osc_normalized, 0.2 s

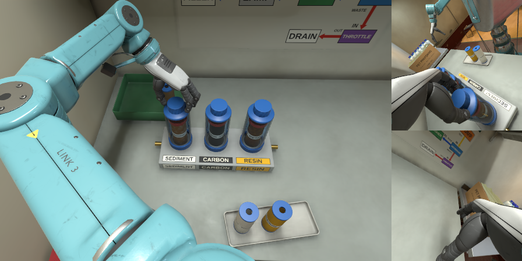R 460 -105 258, 0 0 -100, 100 0 0, 96, tips 15 -12 123, 21 106 124, 4 106 125. L 380 524 218, 0 0 -100, -25 97 0, 51, tips 15 -14 124, 21 -80 126, 4 -80 125. Base. Camera 70 256 671, 48 32 -82, 53 -85 -2

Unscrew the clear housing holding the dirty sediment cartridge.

[0.000, 0.000, 0.000, 0.000, 0.000, 0.000, -1.00, 0.000, 0.000, 0.000, 0.000, 0.000, 0.000, 0.000, 0.000, 0.000, -0.006, -0.002, -0.005, 0.000, 0.003, -0.652, -0.07, 0.000, 0.000, 0.000, 0.000, 0.000, 0.000, 0.000, 0.000, 0.000, 0.000, 0.000, 0.000]
